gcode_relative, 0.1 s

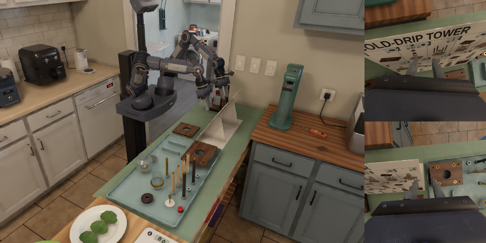R 603 -218 1143, 37 0 -93, 0 -100 1, 36. L 604 61 1099, 36 -10 -93, -26 -97 0, 36. Base. Camera 1090 -1433 1817, -41 75 -51, 87 49 2

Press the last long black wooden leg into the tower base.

T1 G91 G1 X0.0 Y-1.7 Z-0.3 A0.1 B0.0 C0.0 S35.7
T2 G91 G1 X0.0 Y-1.6 Z0.1
M100 (base) 0.0 -24.3 -0.1
